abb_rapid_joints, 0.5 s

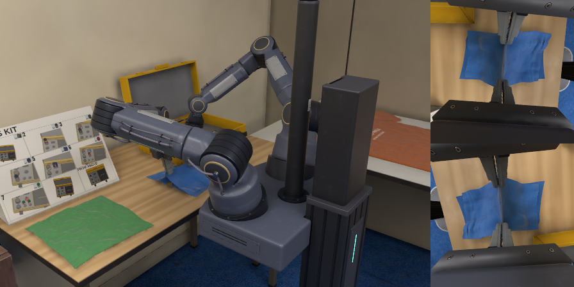R joints 23 55 36 101 -57 45 -39, 479 -119 67, 2 21 -98, 100 -8 0, 2. L joints 13 74 51 89 -72 61 -30, 488 -21 67, -2 -21 -98, -100 8 0, 2. Torso joints 528. Base. Camera -553 1018 778, 58 -72 -38, -78 -62 0
T_ROB_R: MoveAbsJ [22.6,54.9,35.6,100.7,-56.8,45.0,-39.4], vmax, fine, tool0;
T_ROB_R: g_MoveTo 2.0;
T_ROB_L: MoveAbsJ [12.6,73.6,51.2,88.8,-71.8,61.0,-29.6], vmax, fine, tool0;
T_ROB_L: g_MoveTo 2.2;
Set_torso [527.8];
Set_base [0.0,0.0,0.0];

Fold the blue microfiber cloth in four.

T_ROB_R: MoveAbsJ [22.8,56.8,34.0,100.3,-58.5,43.2,-39.2], vmax, fine, tool0;
T_ROB_R: g_MoveTo 1.0;
T_ROB_L: MoveAbsJ [8.0,76.0,48.6,86.0,-74.7,64.8,-26.4], vmax, fine, tool0;
T_ROB_L: g_MoveTo 0.9;
Set_torso [528.7];
Set_base [0.1,0.0,0.0];
